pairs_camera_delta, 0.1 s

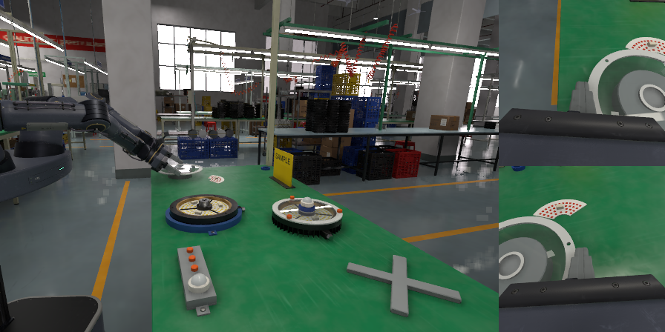R -330 34 1318, 80 55 25, 15 22 -97, 0. L -373 -21 1548, 79 54 30, 19 25 -95, 0. Base. Camera 385, 3 -97 -22

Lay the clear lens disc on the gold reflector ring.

R: position x=-3 y=-6 z=+4 rotation rx=+0.6 ry=-0.9 rz=+0.1 | L: position x=+2 y=-4 z=-9 rotation rx=-0.8 ry=+0.9 rz=+0.0 | base forward=+0 left=+0 turn_left=+0.0
